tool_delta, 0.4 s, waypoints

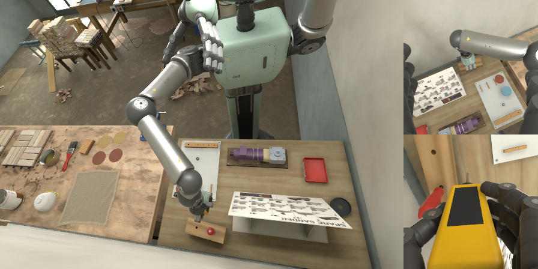R -172 854 142, -1 100 0, 25 0 97, 35, tips 0 -31 144, 23 20 146, 0 23 147, -23 20 146. L -98 313 384, -35 61 -71, -83 15 53, 126, tips 0 76 145, 23 -74 147, 0 -74 147, -23 -74 147. Base. Camera 1087, -18 85 49, 98 21 0

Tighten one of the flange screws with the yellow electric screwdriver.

R422623492499500499485t500535485i500482493m500480493r500481493 L499499499500500500500 B500500500
